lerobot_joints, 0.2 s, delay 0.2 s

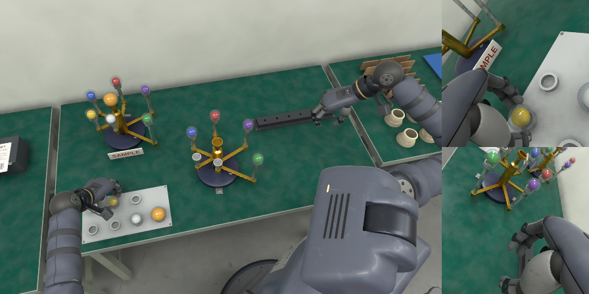R joints 122 115 -101 125 109 -81 -31, 316 -411 203, -1 0 -100, 71 70 0, 37, tips 15 21 124, 24 73 125, 6 73 125, -10 41 66, -22 39 59. L joints 71 45 -80 72 103 -54 -44, 629 227 38, 0 0 -100, -49 87 0, 38, tips 15 -20 124, 24 -72 126, 7 -73 126, -10 -40 66, -22 -39 60. Torso joints 649. Base. Camera 98 242 1008, 39 -36 -85, -67 -74 1
{"right_j1.pos": 122.4, "right_j2.pos": 115.2, "right_j3.pos": -101.5, "right_j4.pos": 125.2, "right_j5.pos": 109.1, "right_j6.pos": -81.1, "right_j7.pos": -30.9, "right_grip.pos": 39, "right_thumb_x.pos": 15.1, "right_thumb_y.pos": 20.5, "right_thumb_z.pos": 124.5, "right_index_x.pos": 24.1, "right_index_y.pos": 73.0, "right_index_z.pos": 125.3, "right_middle_x.pos": 6.4, "right_middle_y.pos": 73.0, "right_middle_z.pos": 125.1, "right_ring_x.pos": -9.8, "right_ring_y.pos": 40.6, "right_ring_z.pos": 65.5, "right_little_x.pos": -21.5, "right_little_y.pos": 39.2, "right_little_z.pos": 59.4, "left_j1.pos": 71.5, "left_j2.pos": 44.8, "left_j3.pos": -79.7, "left_j4.pos": 71.5, "left_j5.pos": 103.4, "left_j6.pos": -53.8, "left_j7.pos": -43.7, "left_grip.pos": 39, "left_thumb_x.pos": 14.8, "left_thumb_y.pos": -19.8, "left_thumb_z.pos": 124.5, "left_index_x.pos": 23.8, "left_index_y.pos": -72.0, "left_index_z.pos": 125.7, "left_middle_x.pos": 6.6, "left_middle_y.pos": -73.2, "left_middle_z.pos": 125.7, "left_ring_x.pos": -9.7, "left_ring_y.pos": -40.4, "left_ring_z.pos": 65.8, "left_little_x.pos": -21.7, "left_little_y.pos": -39.2, "left_little_z.pos": 59.6, "t1.pos": 648.8, "forward.pos": 0.0, "left.pos": 0.0, "turn_left.pos": 0.0}

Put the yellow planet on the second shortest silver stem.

{"right_j1.pos": 122.4, "right_j2.pos": 115.2, "right_j3.pos": -101.5, "right_j4.pos": 125.2, "right_j5.pos": 109.1, "right_j6.pos": -81.1, "right_j7.pos": -30.9, "right_grip.pos": 39, "right_thumb_x.pos": 15.4, "right_thumb_y.pos": 21.4, "right_thumb_z.pos": 124.5, "right_index_x.pos": 24.0, "right_index_y.pos": 73.0, "right_index_z.pos": 125.3, "right_middle_x.pos": 6.3, "right_middle_y.pos": 73.1, "right_middle_z.pos": 125.1, "right_ring_x.pos": -9.8, "right_ring_y.pos": 40.6, "right_ring_z.pos": 65.6, "right_little_x.pos": -21.4, "right_little_y.pos": 39.2, "right_little_z.pos": 59.5, "left_j1.pos": 71.0, "left_j2.pos": 44.6, "left_j3.pos": -79.6, "left_j4.pos": 71.2, "left_j5.pos": 103.3, "left_j6.pos": -53.4, "left_j7.pos": -44.1, "left_grip.pos": 21, "left_thumb_x.pos": 15.8, "left_thumb_y.pos": -26.1, "left_thumb_z.pos": 123.7, "left_index_x.pos": 23.1, "left_index_y.pos": -66.8, "left_index_z.pos": 124.9, "left_middle_x.pos": 6.7, "left_middle_y.pos": -68.7, "left_middle_z.pos": 125.0, "left_ring_x.pos": -9.7, "left_ring_y.pos": -40.4, "left_ring_z.pos": 65.9, "left_little_x.pos": -20.7, "left_little_y.pos": -39.2, "left_little_z.pos": 58.6, "t1.pos": 648.8, "forward.pos": 0.0, "left.pos": 0.0, "turn_left.pos": 0.0}
